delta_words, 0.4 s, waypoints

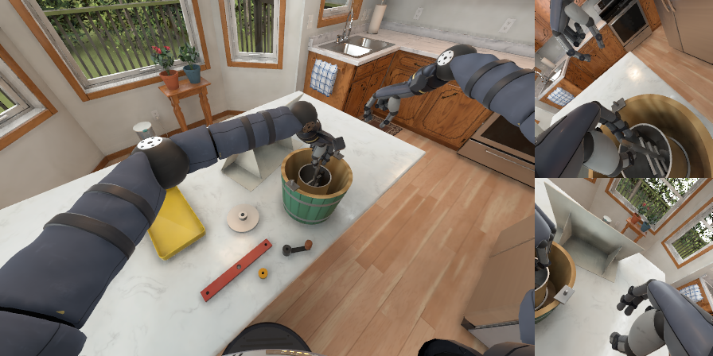R 357 355 574, 1 100 0, -60 0 80, 34, tips 15 22 124, 24 71 125, 6 71 125, -10 40 66, -22 39 59. L 169 441 465, 0 100 0, -77 0 -63, 18, tips 15 -30 124, 23 -62 126, 6 -63 126, -10 -40 67, -22 -39 60. Base. Head -2 48. Camera 663, 0 74 67, 100 0 0

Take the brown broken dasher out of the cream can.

R right 0 close 1t500500500i500499500m500499500r500500499l500500500 L down 24 tipaway 0 close 18t500493500i500511500m500510500r500500500l501500499
